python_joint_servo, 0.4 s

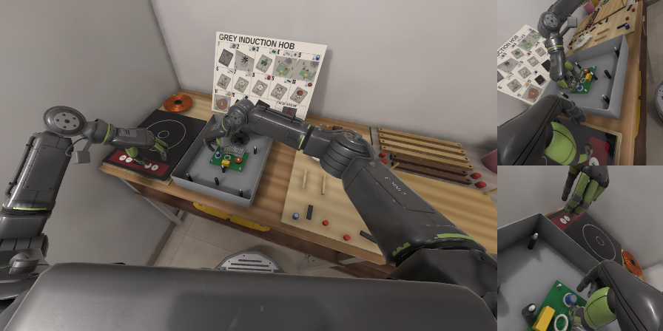R joints 71 2 -80 65 78 -53 -17, 516 150 52, 3 0 -100, 25 97 1, 14, tips 15 26 124, 15 68 125, 6 44 74, -10 40 65, -22 40 58. L joints 15 54 3 106 87 -88 -44, 418 338 109, 4 -2 -100, -48 88 -4, 37, tips 15 -21 124, 23 -73 125, 7 -72 125, -10 -40 66, -22 -39 60. Torso joints 447. Base. Head 3 55. Camera 96 7 555, 57 3 -82, 5 -100 0
right.servo_j([1.239, 0.027, -1.401, 1.137, 1.354, -0.927, -0.297])
right.gripper.move(0.014)
right.move_thumb(0.015, 0.026, 0.124)
right.move_index(0.015, 0.068, 0.125)
right.move_middle(0.006, 0.044, 0.074)
right.move_ring(-0.010, 0.040, 0.065)
right.move_little(-0.022, 0.040, 0.058)
left.servo_j([0.261, 0.947, 0.058, 1.844, 1.514, -1.536, -0.766])
left.gripper.move(0.037)
left.move_thumb(0.015, -0.021, 0.124)
left.move_index(0.023, -0.073, 0.125)
left.move_middle(0.007, -0.072, 0.125)
left.move_ring(-0.010, -0.040, 0.066)
left.move_little(-0.022, -0.039, 0.060)
torso.move(0.447)
base.move(0.000, 0.000, 0.000)
head.move(0.048, 0.957)

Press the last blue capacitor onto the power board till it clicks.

right.servo_j([1.299, 0.222, -1.350, 1.463, 1.415, -1.049, -0.251])
right.move_index(0.015, 0.067, 0.125)
right.move_little(-0.021, 0.040, 0.059)
left.servo_j([0.261, 0.947, 0.058, 1.845, 1.513, -1.535, -0.765])
left.move_little(-0.021, -0.039, 0.060)
